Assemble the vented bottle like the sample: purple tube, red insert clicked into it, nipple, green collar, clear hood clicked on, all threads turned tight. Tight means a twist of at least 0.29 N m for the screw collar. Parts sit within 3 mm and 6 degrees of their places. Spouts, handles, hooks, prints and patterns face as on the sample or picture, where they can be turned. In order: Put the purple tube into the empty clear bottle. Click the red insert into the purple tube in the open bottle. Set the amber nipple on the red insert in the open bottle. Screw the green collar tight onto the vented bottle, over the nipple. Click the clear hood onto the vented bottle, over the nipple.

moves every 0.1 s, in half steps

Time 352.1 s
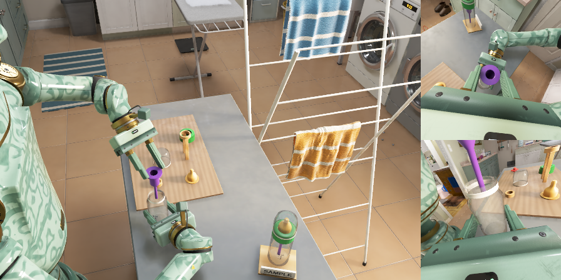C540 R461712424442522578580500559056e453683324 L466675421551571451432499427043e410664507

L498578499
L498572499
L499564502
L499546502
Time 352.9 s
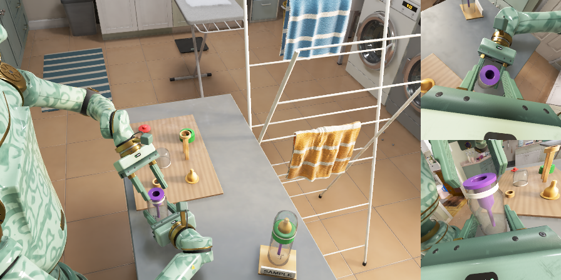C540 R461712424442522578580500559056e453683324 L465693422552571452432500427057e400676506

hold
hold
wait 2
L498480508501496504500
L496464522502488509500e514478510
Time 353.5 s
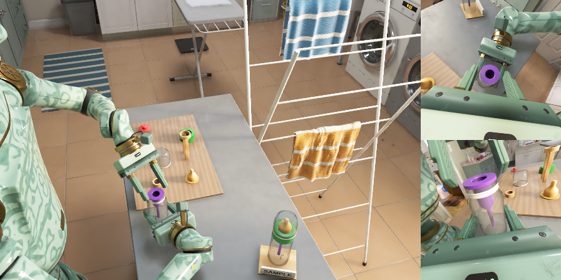C540 R461712424442522578580500559056e453683324 L465691422551572453433499426057e401675506

L491476549501480513500e493474525
L484496574500476516500e467472543
L480508594500468521500e453468549
L478514602502462523500
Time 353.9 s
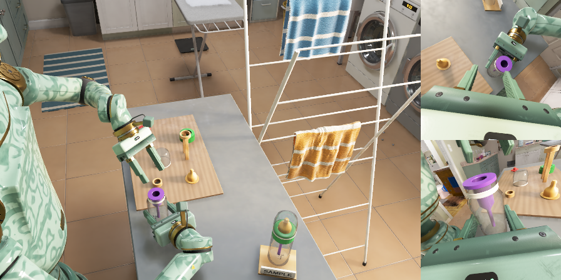C540 R461712424442522578580500559056e453683324 L462689437550578463449492414057e395668514

L478518604501456525500
L475518605501450525485
L477516606504442524500
L477516606506438522500
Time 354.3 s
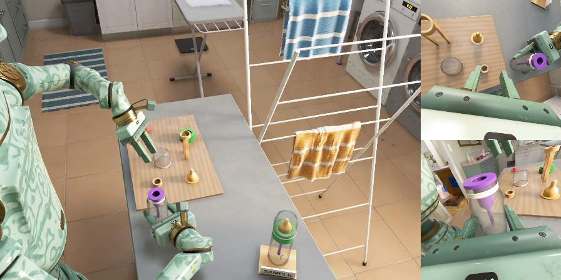C540 R461712424442522578580500559056e453683324 L456692461546587482487486402042e384659523

L477516608507434521500
L474516609505432518500
L475516607508432515500
L475514607510432509500
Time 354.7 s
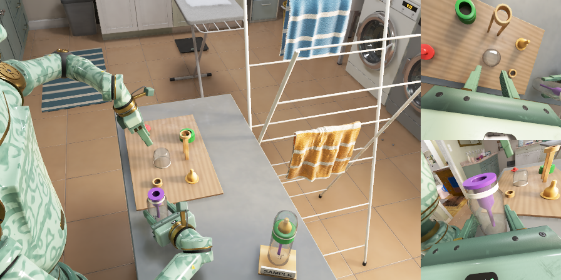C540 R461712424442522579580500559056e452683324 L450696485537593507538492408042e376652528

L477512608511436505500
L475514607512440503500
L475514605512448501500
L476512601511454499500
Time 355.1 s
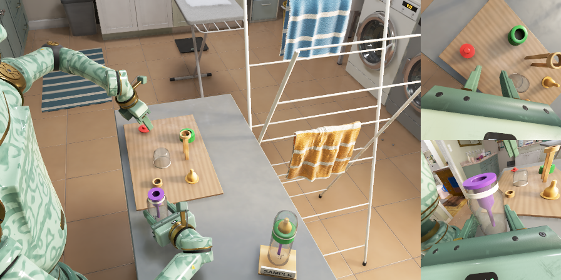C540 R461712424442522578580500559056e453683324 L445698508526592529575499434042e369647530

L477516597511458497500
L479522585509466496500
L486532558507474496500
L492536529507482496500
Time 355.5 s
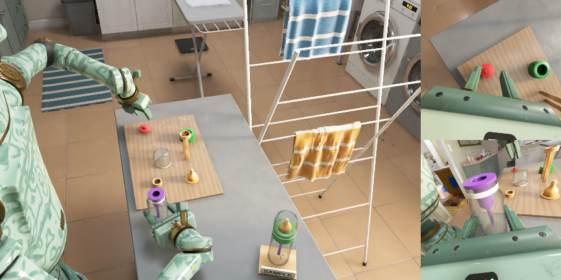C540 R461712424442522579580500559056e452683324 L440704527519589541590500457042e363644531

L497524510504492499500
L499508502
L499500498500500500500
hold
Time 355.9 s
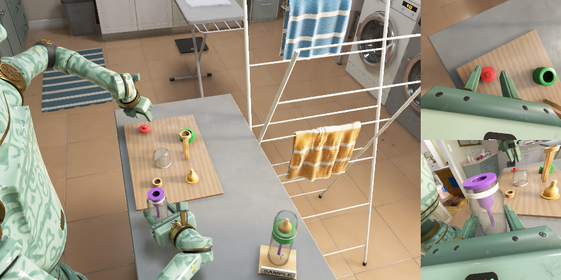C540 R461712424442522578580500559056e452683324 L440707528518588543592500461042e364646531

L500500500
hold
L500504500
L501522498
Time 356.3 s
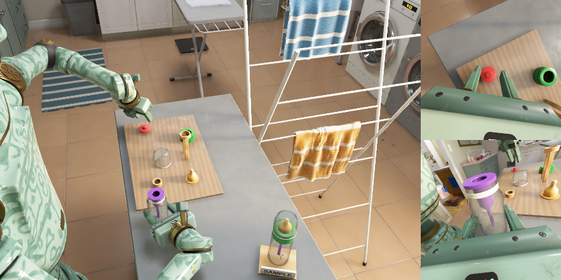C540 R461712424442522578580500559056e452683324 L440708528518588543592500460042e364646531

L499540498
L498540499
L498528499
L500514500
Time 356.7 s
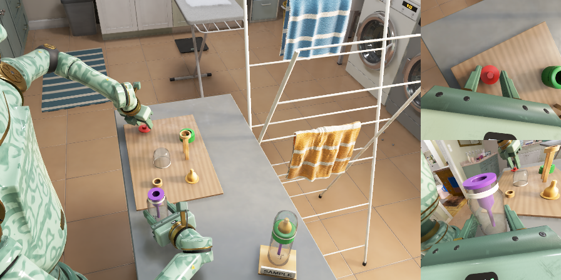C540 R461712424442522578580500559056e453683324 L439716528518588543592501460042e364649530

L500504500
hold
hold
L501498498500500500467
hold
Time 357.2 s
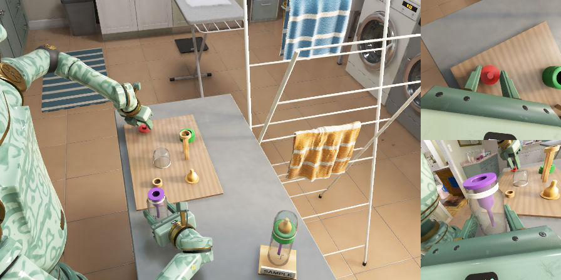C540 R461712424442522578580500559056e452683324 L440716528518588544592501460033e365650530

L500500500
hold
hold
hold
L502470494500504500500
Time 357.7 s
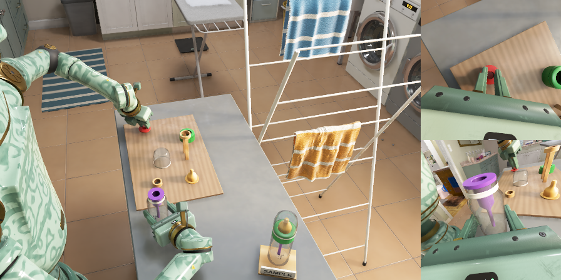C540 R461712424442522578580500559056e453683324 L440715527518588543592501460016e365650530

L504440485500510500500
L512436458500518500500
L520446427500524500500
L526458407500530500500
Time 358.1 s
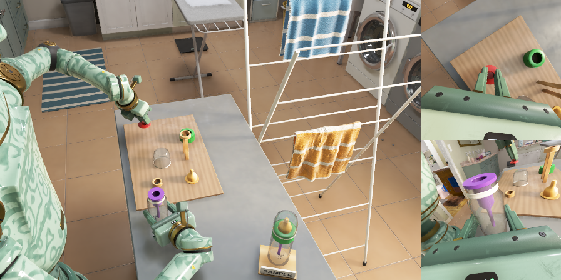C540 R461712424442522578580500559056e452683324 L443702516525588540584500446016e366647530

L526468399500532500500
L525474401500534500500
L525476403500536500500
L523476409498536499500
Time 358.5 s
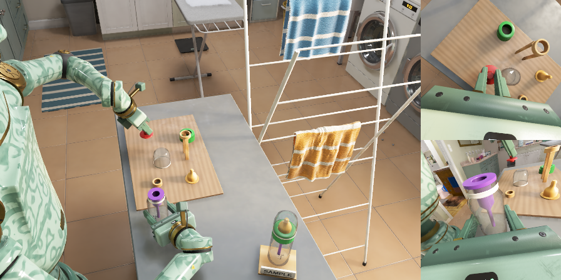C540 R461712424442522578580500559056e453683324 L449696494535588532567500426016e378653527

L521478415498538499500
L520480418500538500500
L520478418500536500500
L520478418498536499500
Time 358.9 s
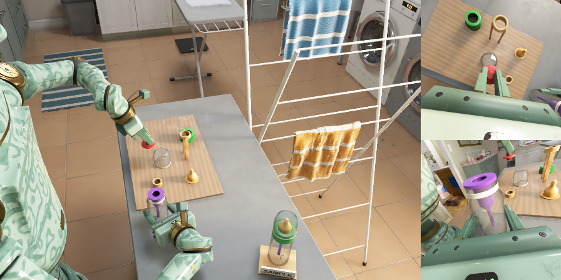C540 R461712424442522578580500559056e453683324 L454691475542588521543500410016e389657523

L518480418498538501500
L518478418500538500500
L520476414500536500500e563512461
L521476408498536499500
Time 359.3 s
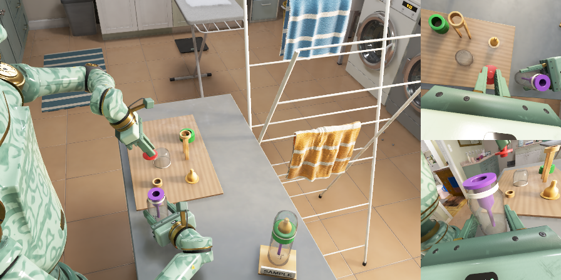C540 R461712424442522578580500559056e453683324 L458687456546589508516501401016e403659516

L523474403498536499500
L522474398500534500500
L522474396500532500500
L521476400498530499500e561502430
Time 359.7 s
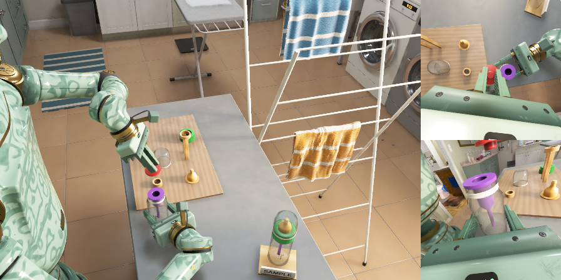C540 R461712424442522578580500559056e453683324 L464681434546589496490501400016e419657503

L518484412498524499500e545510434
L511510439498518499500
L505528468498512499500
L501522490
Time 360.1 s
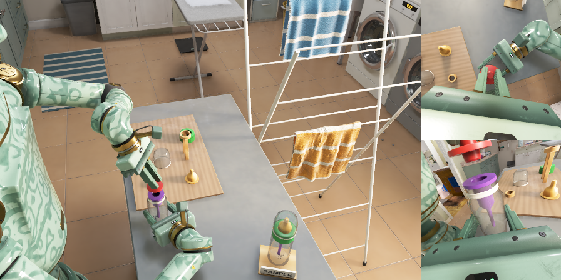C540 R461712424442522578580500559056e453683324 L466684422545589490478500402016e424662492

hold
hold
hold
L499514502
L499526502
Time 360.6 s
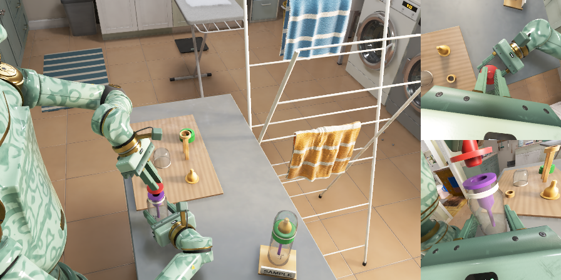C540 R461712424442522578580500559056e453683324 L466685422545589490478500402016e423664492

L499526502501502498500
L500524500
L500522500500500500500
L498522499
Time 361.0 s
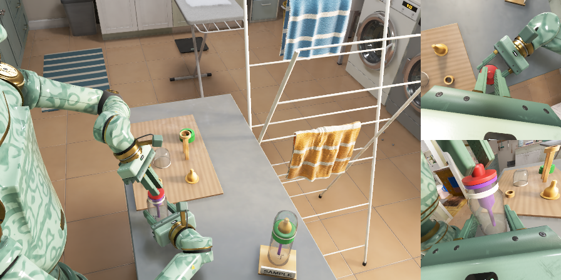C540 R461712424442522578580500559056e453683324 L466690422546588490478500403016e421668492

L498528499
L500536500
L500536500
hold
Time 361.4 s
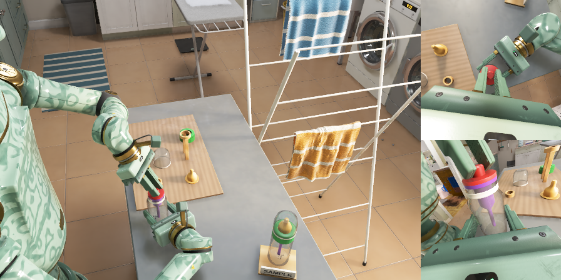C540 R461712424442522579580500559056e453683324 L466691422548587489478500403016e420669492

hold
L500520500
L502508501e504502495
L502498501e505498495
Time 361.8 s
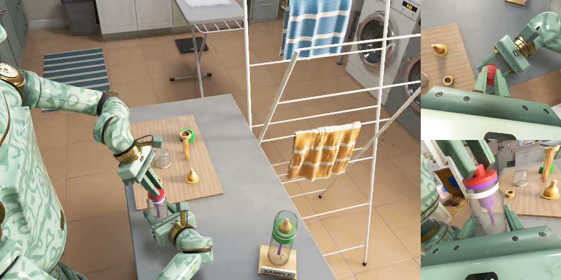C540 R461712424442522579580500559056e453683324 L466691422546588489477500403016e420669492

L500490500
L501492498
L499500498
hold
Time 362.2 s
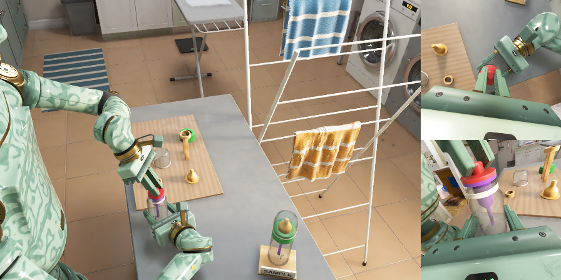C540 R461712424442522578580500559056e453683324 L466690422545589490478500403016e421668491

L500500500500500500518
hold
hold
hold
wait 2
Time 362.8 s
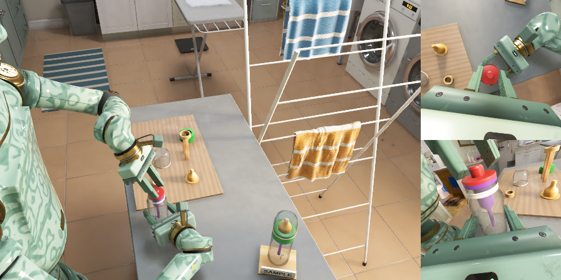C540 R461712424442522578580500559056e453683324 L466690422545589490478500403034e421668491

L504482507501496498500
L509468519501490496500
L521484543502482494500
L532510563504474493520
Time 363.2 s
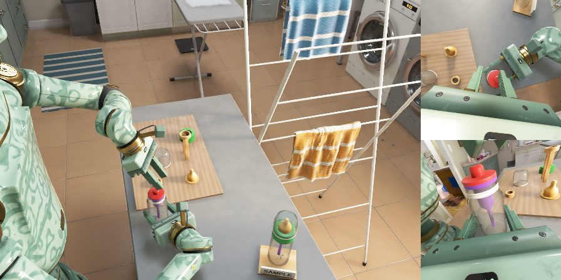C540 R461712424442522578580500559056e453683324 L470687429549587496488502401034e421665494

L537522570505470491500e473516522
L537524568503468488500e472520517
L534524565501466488500e473518515
L531522562502466486500
